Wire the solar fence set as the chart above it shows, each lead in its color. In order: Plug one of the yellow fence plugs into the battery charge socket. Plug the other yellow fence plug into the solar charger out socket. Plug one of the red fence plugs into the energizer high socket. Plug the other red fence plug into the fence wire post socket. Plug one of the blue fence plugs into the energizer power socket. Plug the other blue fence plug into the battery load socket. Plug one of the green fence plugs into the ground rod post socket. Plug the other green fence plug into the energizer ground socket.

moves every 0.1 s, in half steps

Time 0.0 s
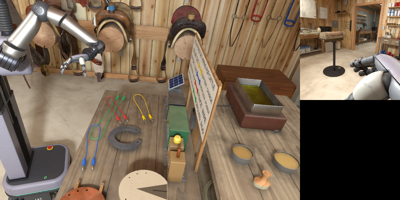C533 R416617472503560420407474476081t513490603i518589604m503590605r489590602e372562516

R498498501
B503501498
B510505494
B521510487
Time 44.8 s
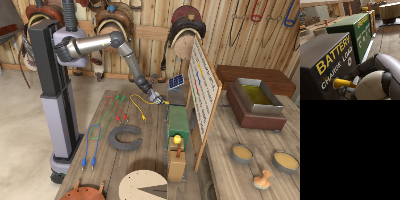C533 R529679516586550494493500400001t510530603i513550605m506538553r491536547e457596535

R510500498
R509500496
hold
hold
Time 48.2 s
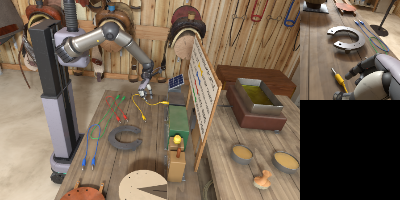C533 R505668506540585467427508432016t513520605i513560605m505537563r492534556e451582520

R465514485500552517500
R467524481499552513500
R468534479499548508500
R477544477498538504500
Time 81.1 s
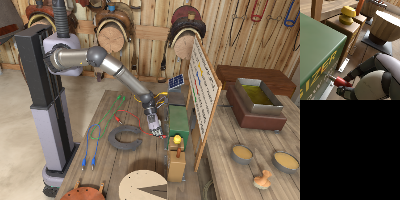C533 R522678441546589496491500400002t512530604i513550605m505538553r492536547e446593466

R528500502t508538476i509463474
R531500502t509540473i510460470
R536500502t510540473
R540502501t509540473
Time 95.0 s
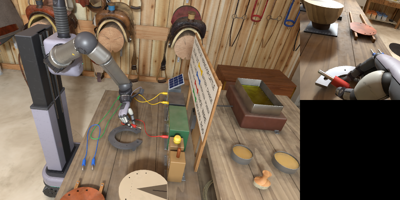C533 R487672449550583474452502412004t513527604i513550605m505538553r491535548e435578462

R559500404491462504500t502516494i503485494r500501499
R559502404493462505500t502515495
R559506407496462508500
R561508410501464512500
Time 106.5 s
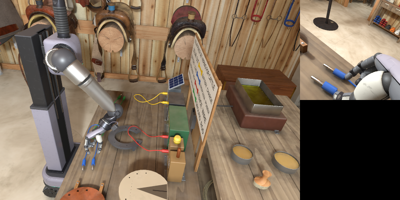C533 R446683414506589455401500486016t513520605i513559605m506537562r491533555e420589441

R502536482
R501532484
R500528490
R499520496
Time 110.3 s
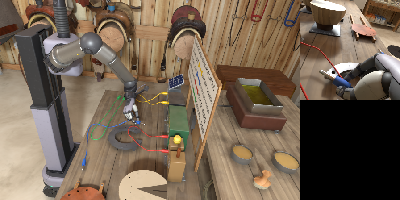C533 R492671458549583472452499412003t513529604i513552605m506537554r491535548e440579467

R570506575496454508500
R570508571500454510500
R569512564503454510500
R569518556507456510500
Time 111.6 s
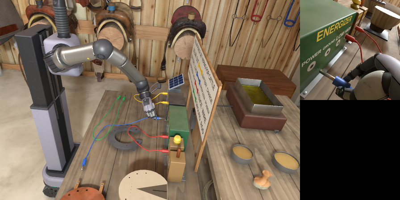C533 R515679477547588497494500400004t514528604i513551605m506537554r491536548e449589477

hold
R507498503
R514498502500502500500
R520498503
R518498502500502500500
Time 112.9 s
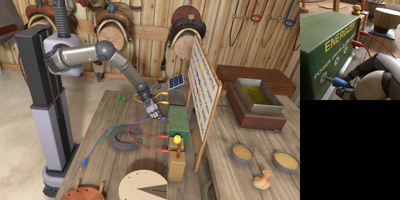C533 R521678477567574495493500400004t513528604i513551605m506537554r491535548e451591480

R495504503498500452500
hold
hold
hold
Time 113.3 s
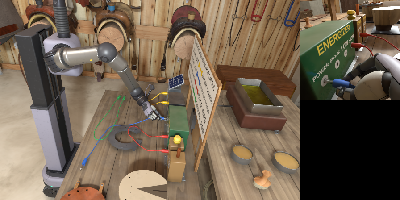C533 R521679477581559495493501400004t513528604i513551605m506537554r491535548e453594481

hold
R502498503t501512496i502488496m500500501
R505500504t501519493i503481492
R512500504t502521492i504479491m500501500
R518500504t503523490i505477489r500501499
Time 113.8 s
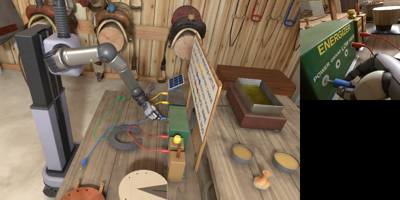C533 R522679477581559494493501400002t512529604i513551605m506537554r491535548e453594482

R524498503t504527487i506473486m500501499
R528500502t505531484i507470483
R528500502t505534480i507466479
R533500501t507537477i509463475
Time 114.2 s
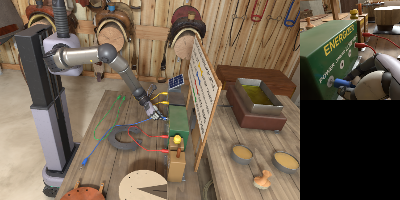C533 R525679477581559494492501400002t511530603i513551605m506538553r491536547e453596482

R537500501t508540473i510460471
R534502500
R527500500
Ri510459470
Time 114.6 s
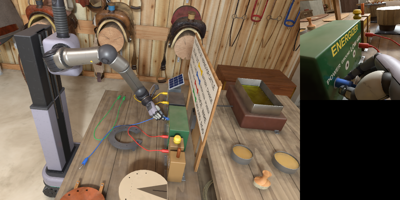C533 R527678477580559494492501400001t511532603i513552605m506538553r491536547e454597483

R516500498
R509500496
R507500495
hold
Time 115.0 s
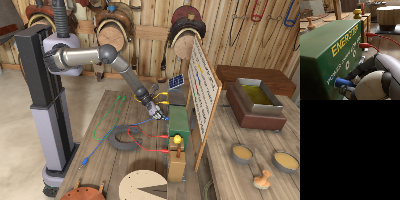C533 R527678477580559494493501400000t511532603i513552605m506538553r491536547e454596483

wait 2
Rt508535478i509461475
Rt505519491i505476489m500500502r500498503
Rt503496500i501498499m500499505r500498506
R510500497t502488501i500507500m499499505r500500506
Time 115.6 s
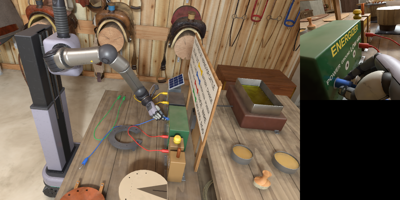C533 R527678477581559494493501400002t511530603i513552605m506538555r491535550e454596483

Rt502488502i500509501r500499506
Rt501489502m500500502r500499506
Rt500496500i499503500m500500502
Rr500500504
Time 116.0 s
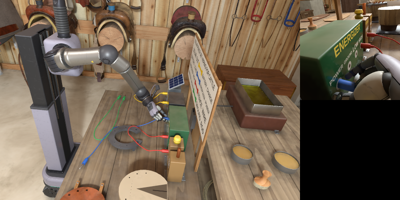C533 R529679477581559495493501400018t513518605i513560606m505537559r491533556e454597483

Rt500502500i500499500m500500502
Ri500499500m500500502
R497490500r500500501
R487476499
R469456490501502502500m500500501r500501500
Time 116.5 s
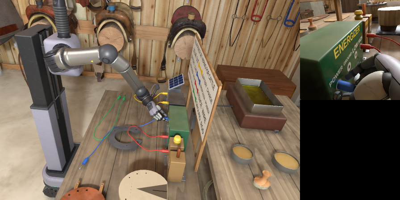C533 R528677477581559495493501400016t513520605i513560605m505537561r492533558e453595482

R443440479502504503500r500501499
R424436468507510507500r500500498
R415450460516516513500
R417468456521524519500
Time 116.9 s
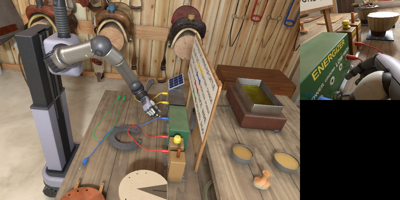C533 R517668472578562493488504401016t513520605i513560605m505537562r492534556e446583475

R422484452525530521500
R429492455525534524500e453476445
R432496455525536524500
R432498455521538527500
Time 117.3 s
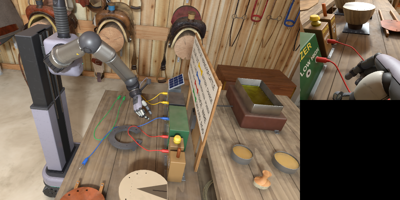C533 R504666463567573490468516406016t513520605i513559605m505537562r492533556e438578466

R433498454520540525500
R433500454518540526500
R433500454517540524500
R432500453515542521500
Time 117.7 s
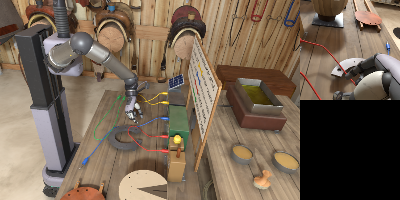C533 R492667455552584485445520419016t513520605i513559605m505537562r492533556e432577459

R429500452516544518500
R429500452513544515500
R429502452512546514500
R428502450509546513500
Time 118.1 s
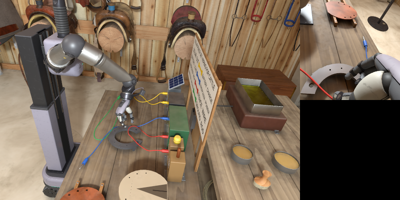C533 R480667446539590480424519438016t513520605i513559605m505537562r492533556e426578452

R428502450508548511500
R429502452505546511500
R430504454501546512500
R430504454498546514500
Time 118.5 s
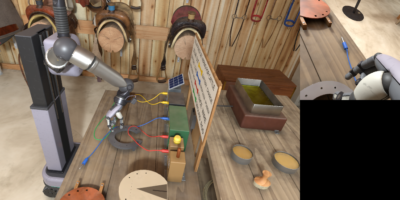C533 R467668437527593475409516462016t513520605i513559605m505537562r492533556e420580446

R432506455494546516500
R434506456493546515500
R436508455490546514500
R437512456489548513500
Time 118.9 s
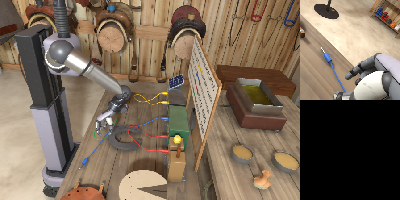C533 R455670429511594467401507488016t513520605i513559605m505537562r492533556e417582444

R439516455486548512500
R442522456487546509500
R444530456486542508500
R452536460487534506500
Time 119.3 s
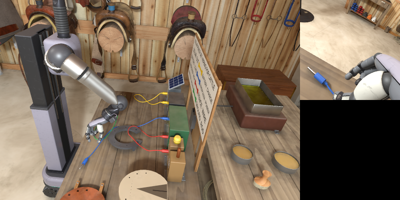C533 R445673420495591459401501515016t513520605i513559605m505537562r492533556e416586441

R464540467491522504500
R479532478
R490520490
hold
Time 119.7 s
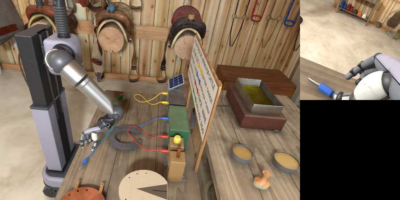C533 R440679415489589456403500525016t513520605i513559605m505537562r492533556e417590440

hold
R500498503
hold
R498502501
R498512497
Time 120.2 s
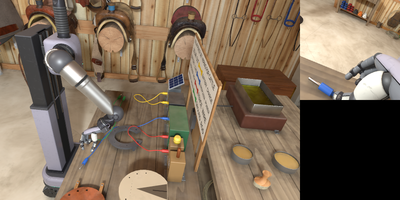C533 R439680415489589456403500525016t513520605i513559605m505537562r492533556e417590439

R497522492500502500500
R495532486500504500500
R496536483
R494536482500504500500
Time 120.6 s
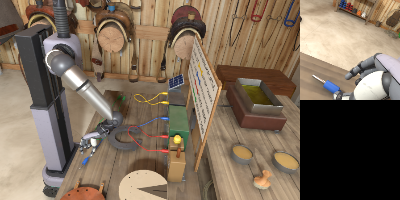C533 R439685413488589457404500526016t513520605i513559605m505537562r492533556e419593439

R494534485
R495530489
R495524493
R498516497
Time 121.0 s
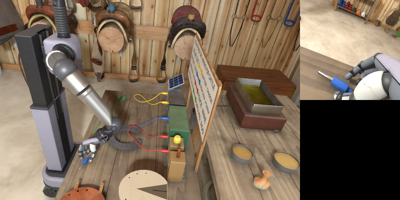C533 R438691410487589457404500528016t513520605i513559605m505537562r492533556e420598438

R499508498
R500504500
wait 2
Rt499499500
R498500501
Rt499505500i500495500
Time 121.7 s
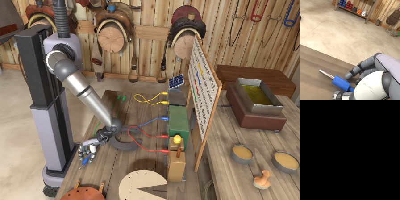C533 R438691410488589457404500527016t513520605i513559605m505537562r492533556e421598438

R498500501500502500500
Ri500495500
Rt499506500i500495500
R497500500500502500500t499506500i500495500
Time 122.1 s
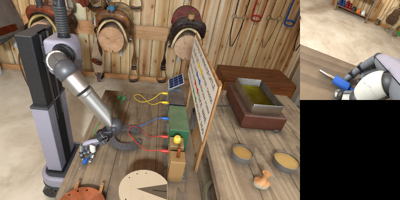C533 R438691410488589457404500528009t513524605i513554606m505537562r492533556e421598438

Rt499506500i501494500
Rt499507499i501494500
Rt500505498i501496499
Rt500511496i501491496m500500498r500500498
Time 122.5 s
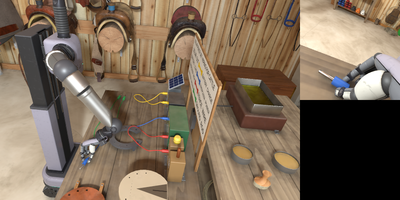C533 R438691410488589457404501529005t513527605i513551606m505537562r492533556e420598438

Rt501516494i502485494m500500497
R501490504t501517494i503484494r500500497
R503472508m500500497
R514450520497498500500t501514496i502487495r500500498
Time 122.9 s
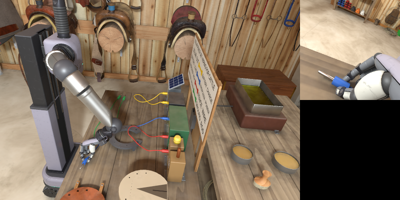C533 R438690410487589457404500529003t513528604i514550606m505537559r492534553e420598438

R531430540495492496500t500509498i500491497m500500497r500500498
R542426559493484493500t501507498i500493497r500500498
R549434569489474488500m500500497r500500498
R550448570487464485500r500501498
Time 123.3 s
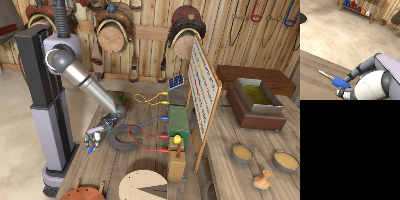C533 R445679418494588453402505521004t513527605i513550605m505537556r492534550e419589441

R550460570487458485500
R550468570488456484500t501509497i501491497m500500499r500501498
R550474570490456485500t501511497i502489497m500501499
R552476571494456487500t501512496i502488496m500501498
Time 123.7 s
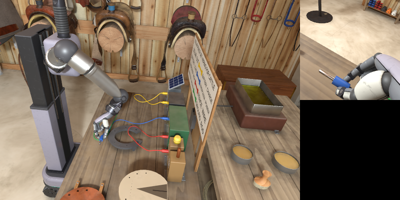C533 R454673430515584448401515495004t513528604i513551605m505537554r492535548e421581447

R554480572494456492500t501514495i502486495r500501499
R558482574497456495500t502515495i503485494
R560484578497454500500t501513496i502486495r500501499
R561486579497454502500t502515495i503485494
